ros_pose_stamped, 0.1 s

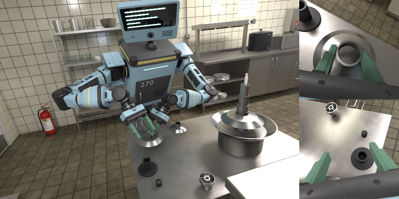R 522 -249 178, 66 24 -72, 34 -94 1, 76. L 393 -181 90, 11 -71 -70, -99 -15 0, 47. Base. Camera 1120 -456 568, -87 35 -35, 41 91 -10
right_pose: {position: {x: 0.5221, y: -0.2493, z: 0.1778}, orientation: {x: -0.912, y: -0.162, z: -0.372, w: 0.063}}
right_gripper: {position: 0.0761}
left_pose: {position: {x: 0.3930, y: -0.1808, z: 0.0898}, orientation: {x: 0.698, y: -0.601, z: 0.296, w: 0.252}}
left_gripper: {position: 0.0473}
base: {forward: 0.0000, left: 0.0000, turn_left: 0.000}

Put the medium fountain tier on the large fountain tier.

right_pose: {position: {x: 0.5220, y: -0.2491, z: 0.1776}, orientation: {x: -0.912, y: -0.162, z: -0.371, w: 0.063}}
left_pose: {position: {x: 0.4100, y: -0.1547, z: 0.1336}, orientation: {x: 0.727, y: -0.567, z: 0.308, w: 0.237}}
left_gripper: {position: 0.0375}
base: {forward: -0.0002, left: 0.0002, turn_left: 0.000}
